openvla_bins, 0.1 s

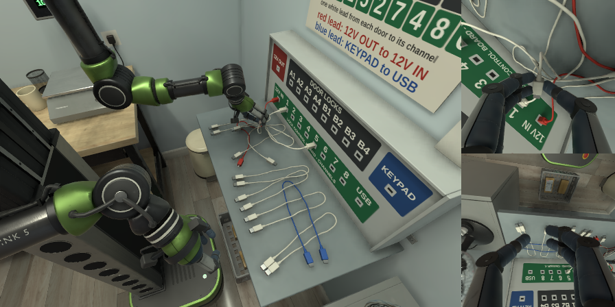R -44 200 476, 37 45 82, -50 -65 58, 23, tips 0 -21 146, 12 20 147, -12 20 147. L 118 -129 854, 69 45 57, -60 -9 80, 11, tips 0 14 144, 12 -13 146, -12 -14 146. Base. Camera 657, -5 -64 -76

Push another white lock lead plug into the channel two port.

128 128 128 128 128 128 47 128 128 128 128 128 128 128 128 128 137 128 125 143 131 159 0 128 128 128 128 128 128 128 128 128 128 128 128
